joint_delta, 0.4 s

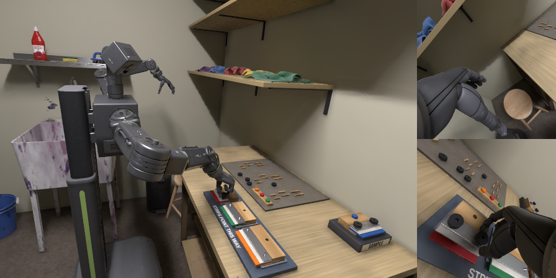R joints 100 88 -119 128 42 -54 67, 437 -358 57, 1 0 -100, 99 -17 1, 15, tips 4 19 105, 21 57 106, 6 37 59, -8 34 53, -18 33 47. L joints 38 119 -15 109 115 -69 10, 378 448 372, 0 0 -100, -100 0 0, 81, tips 13 10 103, 18 -89 104, 3 -90 105, -11 -90 102, -24 -88 86. Torso joints 666. Base. Camera 27 -1065 559, 39 87 -31, 92 -40 6

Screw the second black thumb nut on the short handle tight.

R500501500500500500500485t504519498i497481496r500500500l500500500 L501500499500500500500500
